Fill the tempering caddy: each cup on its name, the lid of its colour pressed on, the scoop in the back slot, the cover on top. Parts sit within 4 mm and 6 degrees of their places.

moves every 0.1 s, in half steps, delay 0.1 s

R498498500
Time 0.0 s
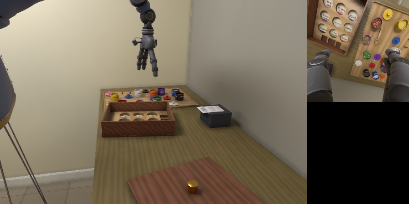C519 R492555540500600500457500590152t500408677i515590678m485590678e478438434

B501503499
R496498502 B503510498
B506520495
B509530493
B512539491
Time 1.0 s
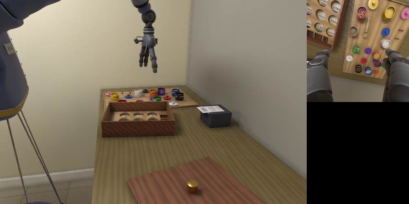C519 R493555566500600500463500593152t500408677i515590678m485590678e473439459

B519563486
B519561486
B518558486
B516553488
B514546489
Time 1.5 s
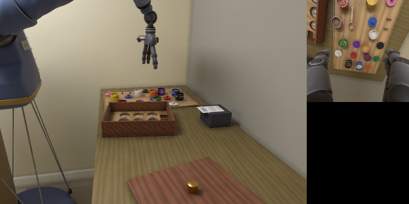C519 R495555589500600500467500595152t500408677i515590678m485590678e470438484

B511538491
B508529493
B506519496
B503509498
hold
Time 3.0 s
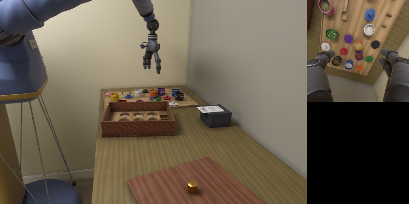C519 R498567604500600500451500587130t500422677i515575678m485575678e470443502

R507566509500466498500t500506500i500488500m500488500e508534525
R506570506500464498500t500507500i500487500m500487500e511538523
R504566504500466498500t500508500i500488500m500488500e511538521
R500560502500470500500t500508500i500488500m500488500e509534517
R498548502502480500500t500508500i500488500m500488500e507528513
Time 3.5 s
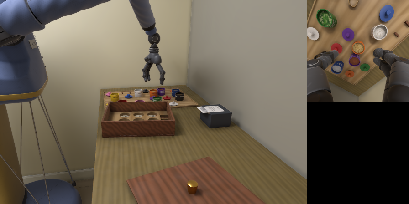C519 R501587605500600499425500566101t500433677i515557678m485557678e472452509

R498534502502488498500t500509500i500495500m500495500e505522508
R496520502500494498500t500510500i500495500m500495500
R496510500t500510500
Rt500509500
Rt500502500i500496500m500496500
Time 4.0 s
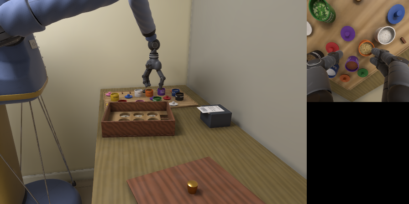C519 R501594605500600500420500560078t500447677i515547678m485547678e473456511

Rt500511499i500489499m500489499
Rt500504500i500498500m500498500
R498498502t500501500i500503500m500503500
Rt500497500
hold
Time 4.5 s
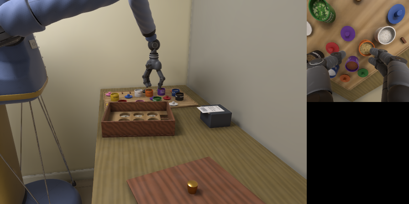C519 R501594605500600500420500560068t500453677i515544678m485544678e473456511

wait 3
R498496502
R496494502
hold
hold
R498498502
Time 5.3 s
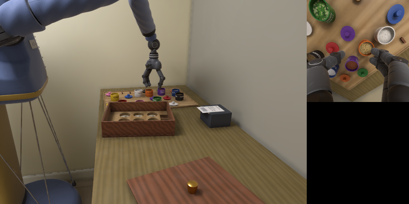C519 R501594605500600500420500560072t500452676i515546678m485546678e473456511

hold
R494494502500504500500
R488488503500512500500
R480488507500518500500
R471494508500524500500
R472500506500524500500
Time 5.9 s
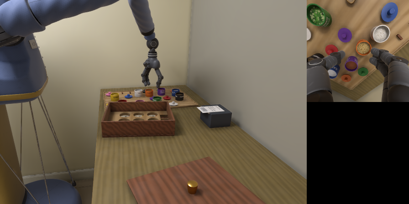C519 R498592606500600500426500568072t500452676i515546678m485546678e473456511

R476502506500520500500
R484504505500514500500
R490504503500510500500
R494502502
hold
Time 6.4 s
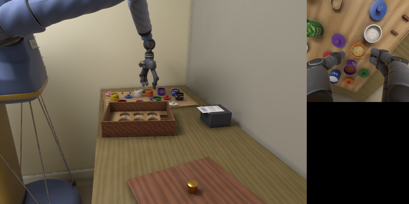C519 R493594607500600500438500578072t500452676i515546678m485546678e475459510

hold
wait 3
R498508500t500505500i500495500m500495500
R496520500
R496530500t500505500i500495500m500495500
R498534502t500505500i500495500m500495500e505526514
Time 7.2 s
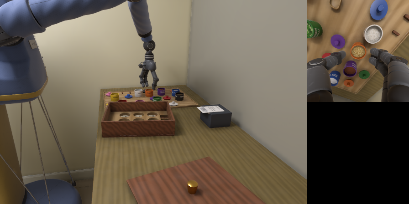C519 R493596607500600500438500578066t500455676i515543678m485543678e475461510

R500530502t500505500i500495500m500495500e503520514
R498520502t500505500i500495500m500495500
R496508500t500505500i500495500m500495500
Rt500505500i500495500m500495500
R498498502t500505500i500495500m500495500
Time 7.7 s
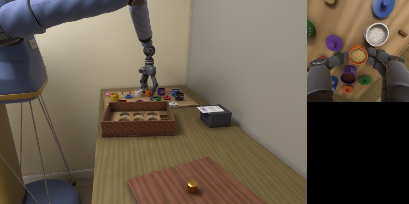C519 R493604607500600500438500578052t500462676i515537678m485537678e476464512

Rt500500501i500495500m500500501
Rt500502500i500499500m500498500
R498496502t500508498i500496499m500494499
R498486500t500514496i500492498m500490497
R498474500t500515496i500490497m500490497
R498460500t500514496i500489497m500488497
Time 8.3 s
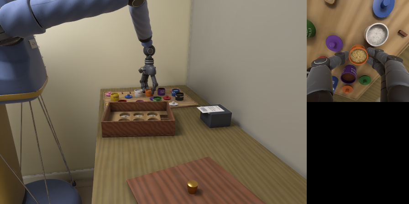C519 R493603607500600500438500578046t500465676i515533678m485534678e476464512

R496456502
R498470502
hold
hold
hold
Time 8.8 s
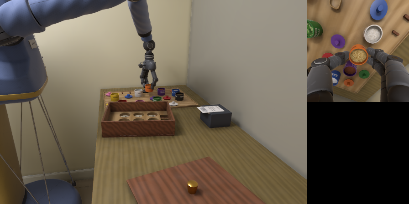C519 R493595607500600500438500578045t500466676i515533678m485534678e475460510

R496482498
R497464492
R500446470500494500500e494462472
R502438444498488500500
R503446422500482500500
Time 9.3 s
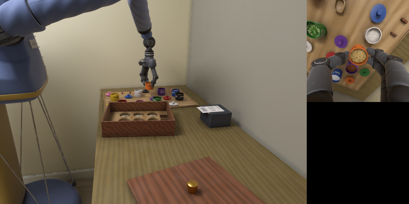C519 R494589604500600500436500577045t500466676i515533678m485534678e474454506

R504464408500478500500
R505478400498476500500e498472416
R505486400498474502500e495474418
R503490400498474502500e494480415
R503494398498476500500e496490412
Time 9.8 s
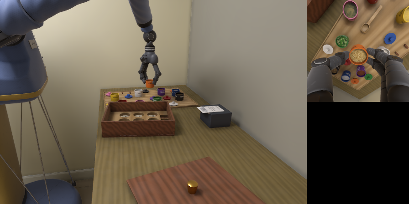C519 R495580579501600500421500562045t500466676i515533678m485534678e473444482

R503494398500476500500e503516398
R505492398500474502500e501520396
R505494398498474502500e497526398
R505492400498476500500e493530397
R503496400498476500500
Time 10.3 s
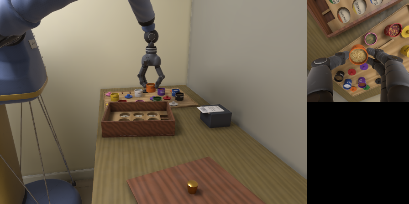C519 R497579549500600501409500541045t500466676i515533678m485534678e471445453

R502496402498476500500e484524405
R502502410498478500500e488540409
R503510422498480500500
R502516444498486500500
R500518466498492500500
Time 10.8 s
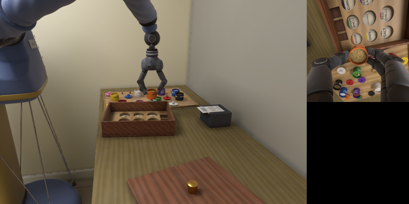C519 R498579525500600501402500522045t500466676i515533678m485534678e467453427

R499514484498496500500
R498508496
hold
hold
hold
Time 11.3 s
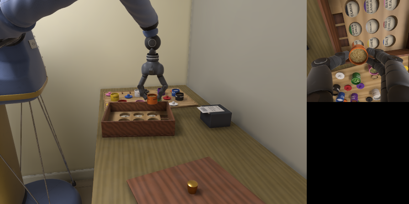C519 R499584518500600500401500516045t500466676i515533678m485534678e466455424

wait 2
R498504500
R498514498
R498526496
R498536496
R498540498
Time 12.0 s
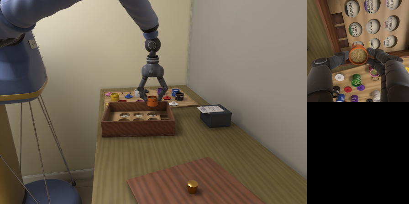C519 R499587517500600500401500516045t500466676i515533678m485534678e467457424

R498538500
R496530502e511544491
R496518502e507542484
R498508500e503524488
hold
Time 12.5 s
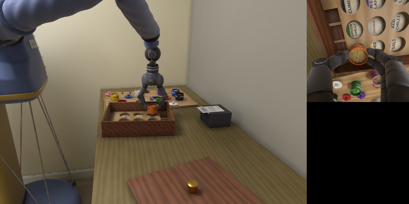C519 R499597517500600500401500516045t500466676i515533678m485534678e470466423

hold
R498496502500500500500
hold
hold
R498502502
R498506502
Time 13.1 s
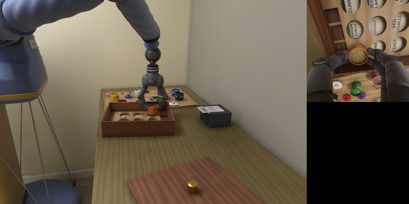C519 R499598517500600500401500516045t500466676i515533678m485534678e470467423

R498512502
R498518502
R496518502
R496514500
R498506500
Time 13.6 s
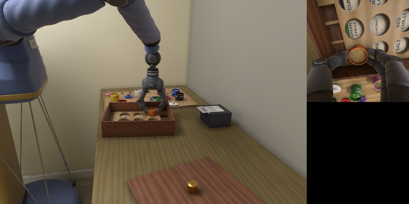C519 R499603517500600500401500516045t500466676i515533678m485534678e471470424

hold
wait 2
Rt500507498i500495499m500495499
Rt500501500i500499500m500499500
Rt500499500i500502500m500502500
R496496502t500498500i500503500m500503500
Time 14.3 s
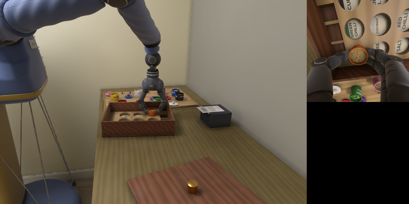C519 R499603517500600500401500516046t500465676i515533678m485534678e471470424

R496490502t500497500i500504500m500504500
R498480502t500492500i500508500m500507500
R498460502t500489500i500511500m500510500
R500442504e490470495
R503428522e493462510
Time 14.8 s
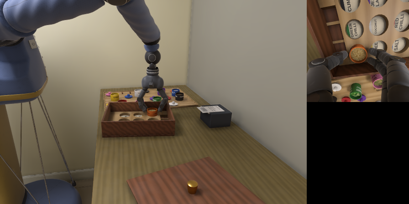C519 R499599517500600500401500516062t500457677i515541678m485541678e470468423

R503428546500502500500e502464532
R507450575e516476561
R512476595500502500500e527490584
R511494601500502500500e530502592
R511502601500504500500e528506592
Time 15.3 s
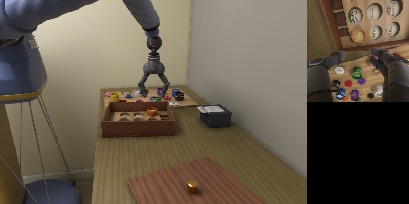C519 R501585532500600500401500517071t500452676i515546678m485546678e472459435

R509506599
R510510597500502498500
R508518589
R507524577502502498500
R505528552e511524551
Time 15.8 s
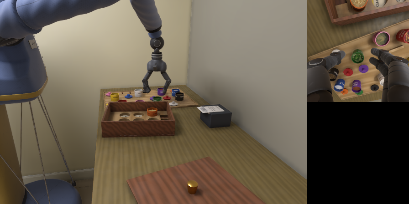C519 R505588559500600499402500520072t500452676i515546678m485546678e479462461

R504526530
R499518512
R498508504500500500500
R498502502
hold
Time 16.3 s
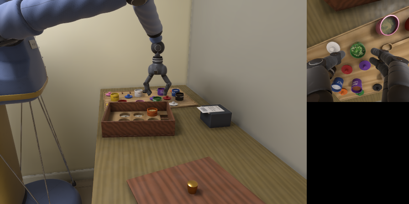C519 R506594567500600500402500520072t500452676i515546678m485546678e481466469

hold
hold
hold
R498506500t500505500i500495500m500495500
R498518498
R498528498t500505500m500495500
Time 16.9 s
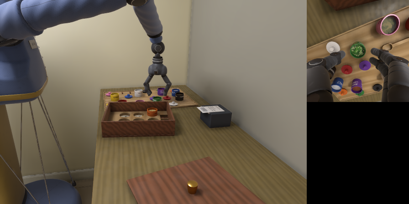C519 R506595567500600500402500520070t500453676i515546678m485546678e481467470

R498532500t500505500i500495500m500495500
R498528500t500505500i500495500m500495500
R498520500t500505500m500495500
Rt500505500i500495500m500495500
Rt500505500i500495500m500495500
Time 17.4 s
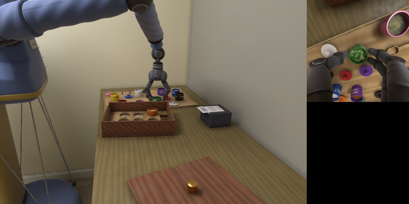C519 R506603566500600500402500520055t500461677i515538678m485538678e482472470

Rt500505500m500495500
R498498502t500501500i500496500m500495500
Rt500503499i500498500m500498499
R498496502t500508498i500495499m500494498
R498486500t500514496i500491498m500491497
R496474500t500515497i500490498m500490498
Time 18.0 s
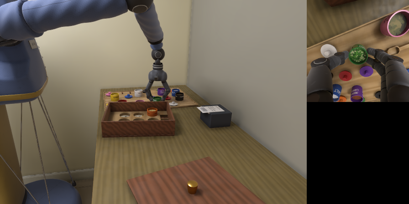C519 R506604566500600500402500520047t500464676i515534678m485534678e482472470

R496460502t500514497i500490498m500489498e496480500
R498456502e494474498
R498470502i500489497
hold
hold
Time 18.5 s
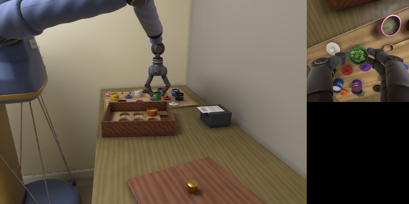C519 R506596566500600500402500520045t500466676i515534678m485534678e481467469

hold
R496482500
R497464492
R494448468
R492442439
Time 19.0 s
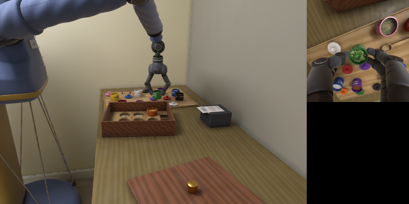C519 R506592566500600500402500520045t500466676i515533678m485533678e480465468

R491450417e481472417
R490466405e478478410
R489478401
R489486399
R489490397
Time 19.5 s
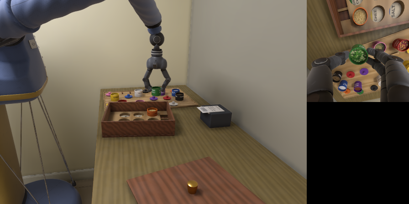C519 R504581543501600501402500520045t500466676i515533678m485533678e474458444

R489492397e468502404
R489492401e466502412
R488496403e464506411
R490502409
R491508419
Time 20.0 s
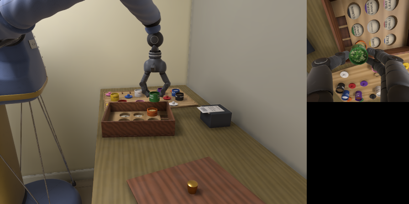C519 R501580514500600501402500520045t500466676i515533678m485533678e465458418

R492514441
R494516464
R497514484
R498508496
R498502502
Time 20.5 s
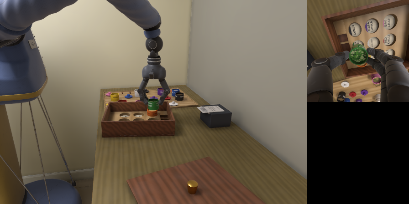C519 R500584499500600500402500520045t500466676i515533678m485533678e459463405

hold
hold
hold
hold
R496504502
R496512502
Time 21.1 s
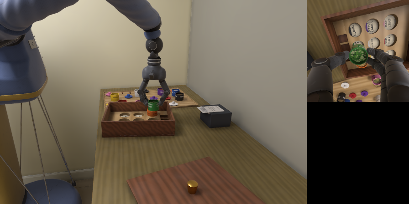C519 R500585499500600500402500520045t500466676i515533678m485533678e459463406

R498522500e504510500
R498530500e506514502
R496536502e508522503
R498534502e508524501
R498526502e506516500
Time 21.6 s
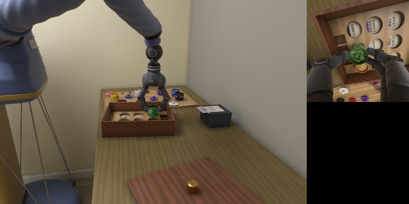C519 R500594499500600500402500520045t500466676i515533678m485533678e461466407

R498514502e504512500
R496504502
hold
hold
hold
hold
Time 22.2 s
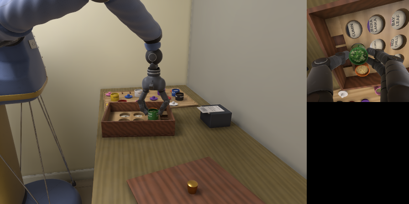C519 R500597499500600500402500520045t500466676i515533678m485533678e462468407

R498502500
R498508500
R498514502
R498518502
R498518502
R498514502
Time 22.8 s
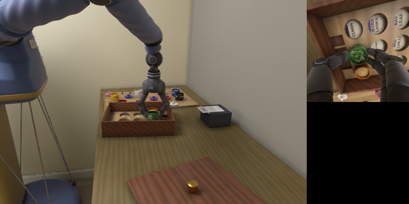C519 R500601499500600500402500520045t500466676i515533678m485533678e463470408

R496506502
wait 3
Rt500507498i500495499m500494499
Rt500499500i500499500m500499500
Rt500498500i500501500m500502500
R498496502t500498500i500503500m500503500
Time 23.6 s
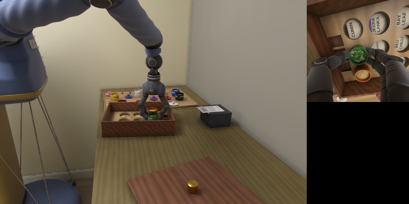C519 R500603499500600500402500520047t500464677i515534678m485534678e463472408

R498490500t500497500i500504500m500504500
R498480500t500492500i500508500m500508500
R498460502t500489500i500510500m500510500
R499442508e492472499
R512436533e504466524
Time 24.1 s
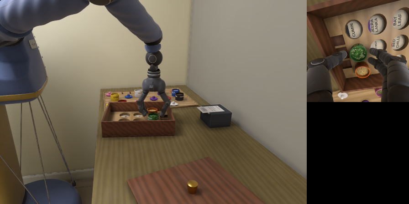C519 R500597499500600500402500520066t500455677i515543678m485543678e462470407

R526442562e521470553
R537460583e533478576
R540478589e536488585
R540490591e536496587
R540494593e534502586
